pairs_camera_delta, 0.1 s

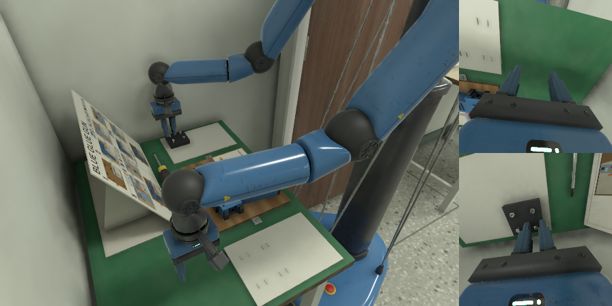R -219 -78 1075, 1 78 62, -89 29 -35, 18. L -70 238 617, 1 78 62, -88 30 -36, 56. Base. Camera 1432, -1 -78 -62

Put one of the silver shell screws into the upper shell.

R: position x=+0 y=+7 z=+6 rotation rx=+0.0 ry=+0.0 rz=+0.1 | L: position x=+0 y=+0 z=+0 | base forward=+0 left=+0 turn_left=+0.0
